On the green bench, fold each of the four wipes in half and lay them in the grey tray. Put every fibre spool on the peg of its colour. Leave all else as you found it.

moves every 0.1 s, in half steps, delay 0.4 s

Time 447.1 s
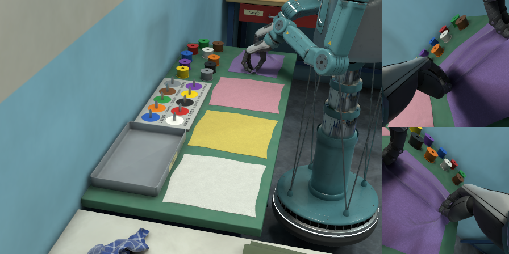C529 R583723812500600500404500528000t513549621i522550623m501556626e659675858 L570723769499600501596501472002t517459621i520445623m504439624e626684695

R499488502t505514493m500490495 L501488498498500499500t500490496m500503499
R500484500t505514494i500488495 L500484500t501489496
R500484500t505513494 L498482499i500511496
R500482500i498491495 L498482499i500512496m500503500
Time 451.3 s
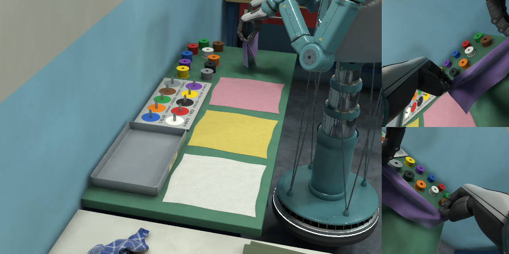C529 R572688805492600502404491525000t512549621i522550624m503556626e639675851 L560688759492600502596508474000t514457623i521446626m504446624e614680696

R488494492 L489494490500500504500
R494498495
hold
hold
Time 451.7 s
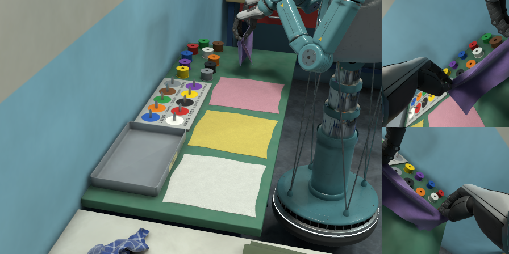C529 R566685801487599503404487524000t512549621i522550624m503556626e633674847 L555684755488599503596512477000t515457623i523447626m504446624e612680694

hold
L500500500
hold
hold
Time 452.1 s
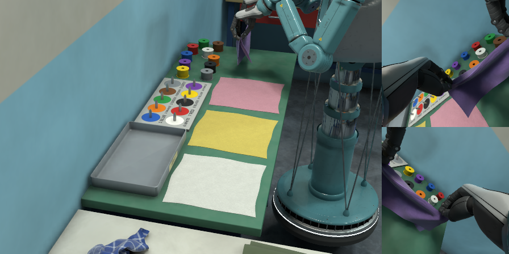C529 R564684799486599503404486523000t512549621i522550624m503556626e632674846 L553684754486599503596514477000t515457623i523447626m504446624e612679692

B500504500
B500510500
B501516500
B501522500
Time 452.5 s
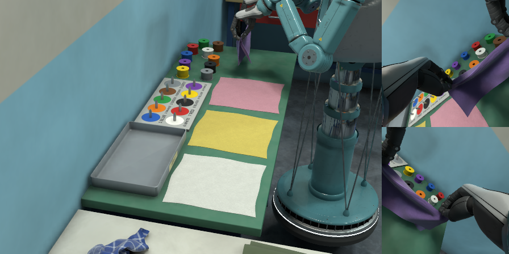C529 R564684799486599503404486523000t512549621i522550624m503556626e632674846 L553684754486599503596514477000t515457623i523447626m504446624e612679692

B501528500
B502534501
B502539501
B502544501
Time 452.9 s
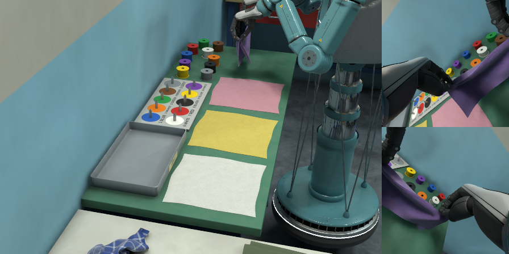C529 R564684796486599503404486523000t512549621i522550624m503556626e631674842 L553684750486599503596514477000t515457623i523447626m504446624e611679689

B502548500
B503552500
B503556501
B503560501
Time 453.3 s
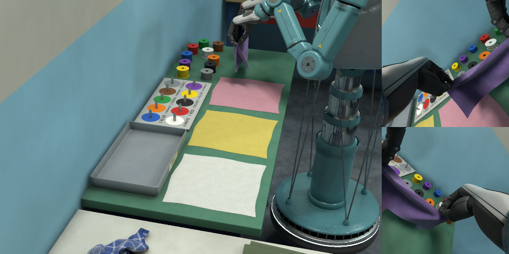C529 R560684782486599503404486523000t512549621i522550624m503556626e627674828 L549684736486599503596514477000t515457623i523447626m504446624e607679674

B503563501
B503566501
B503568501
B503570500
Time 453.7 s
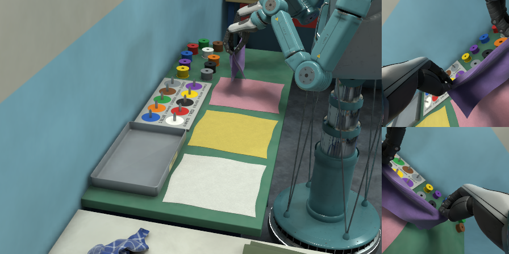C529 R555684759486599503404486523000t512549621i522550624m503556626e622674805 L544684713486599503596514477000t515457623i523447626m504446624e602679652

B503571500
B503571501
B503571501
B504571501
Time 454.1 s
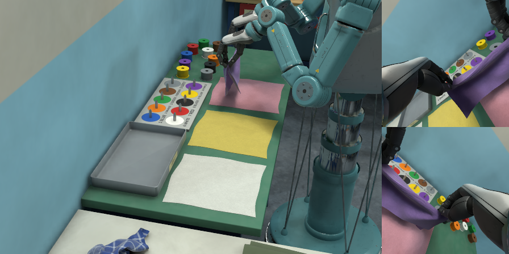C529 R548684730486599503404486522000t512549621i522550624m503556626e615674777 L537684685486599503596514477000t515457623i523447626m504446624e595679623

B504571501
B503569501
B503567501
B503565500
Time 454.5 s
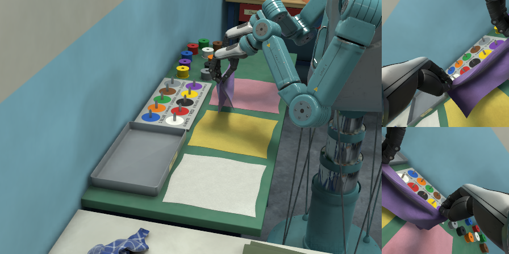C529 R540684699486599503404486522000t512549621i522550624m503556626e607674746 L530684653486599503596514477000t515457623i523447626m504446624e588679592

B503562500
B503558501
B502554501
B502550501
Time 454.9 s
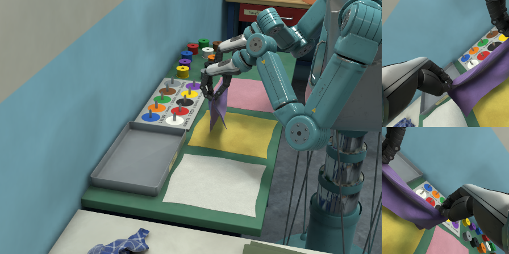C529 R533684668486599503403486522000t512549621i522550624m503556626e600674716 L522684623486599503596514478000t515457623i523447626m504446624e581679562

B502546500
B502541500
R499500502 B502536500
B502531501
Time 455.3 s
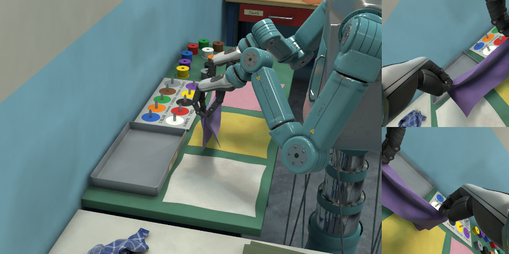C529 R527684643486599503403486522000t512549621i522550624m503556626e594674690 L516684597486599503596514478000t515457623i523447626m504446624e576679536

B501525501
B501519500
B500513500
B500507500
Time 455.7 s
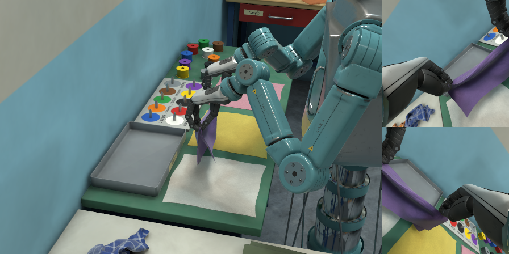C529 R523684624486599503403486522000t512549621i522550624m503556626e590674672 L512684579486599503596514478000t515457623i523447626m504446624e571679518

hold
hold
hold
hold
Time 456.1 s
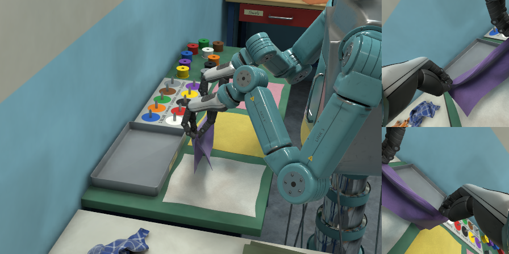C529 R521684615486599503403486521000t512549621i522550624m503556626e587674663 L510684570486599503597514478000t515457623i523447626m504446624e569679509

hold
hold
hold
hold
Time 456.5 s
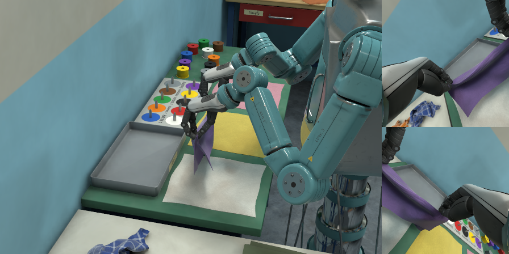C529 R520684615486599503403486521000t512549621i522550624m503556626e587674662 L510684570486599503597514478000t515457623i523447626m504446624e569679509

hold
hold
hold
hold
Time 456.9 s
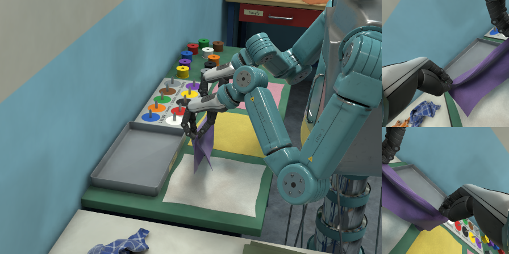C529 R520684615486599503403486521000t512549621i522550624m503556626e587674662 L510684569486599503597514478000t515457623i523447626m504446624e569679509

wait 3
R496502500 L496502500
R490504502 L490504502
R486506502 L486506502501500503500
R482508505501500503500 L481508502
R478510505 L477512502501500503500
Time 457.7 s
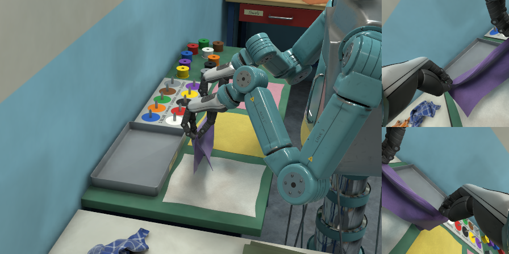C529 R520684615486599503403486521000t512549621i522550624m503556626e587674662 L510684569486599503597514478000t515457623i523447626m504446624e569679509

R473512505501500503500 L471514504501500503500
R469516505500502504500 L469514505501500503500
R466516506500502504500 L464516505501500503500
R463516507500500504500 L463516507502502505500
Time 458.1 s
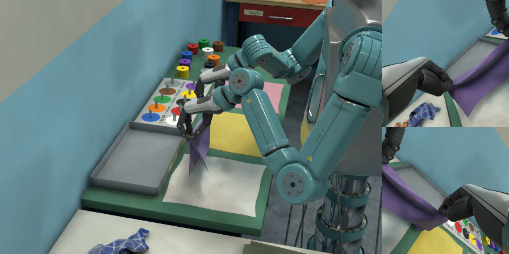C529 R517685616485599504404485521000t512549621i522550624m503556626e587674662 L507685570485599503596515478000t515457623i523447626m504446624e569679508

R463518507500500504500 L463518507
R463518507 L463518504500500504500
R465518508500500504500 L463518504500500504500
R465520508502500505500 L463520507502500505500
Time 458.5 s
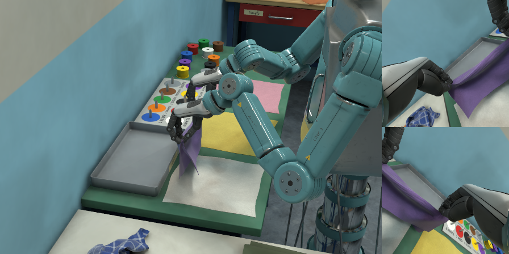C529 R510688617483598504404482522000t512549621i522550624m503556626e586673662 L499689571483598504596517478000t515457623i523447626m504446624e567678509

R465522508 L465522508
R466522506500500504500e489494499 L468522507502500505500
R467524509500500504500 L468524507
R469526510500500504500 L468524507500500504500
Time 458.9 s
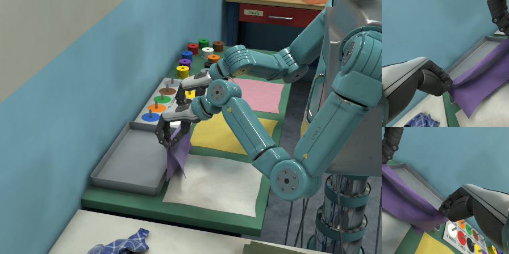C529 R502693619480598504405480522000t512549621i522550624m503556626e584673662 L491692572480598504595520477000t515457623i523447626m504446624e565678510

R470526508500500504500 L466524506500500504500
R468524507 L468526507
R467524509501500503500 L468526507501500503500
R467522509 L466524506e483492508
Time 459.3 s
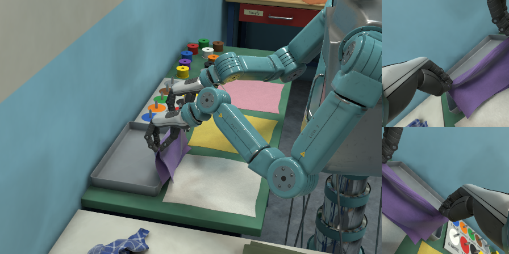C529 R495698620477597505405477522000t512549621i522550624m503556626e583672661 L484698574478597505595523478000t515457623i523447626m504446624e564677511

R467524509 L465522508e475486501
R465524508 L467522509502500501500e470482499
R465524508 L466524506e475484506
R468522507 L466524506e480486515
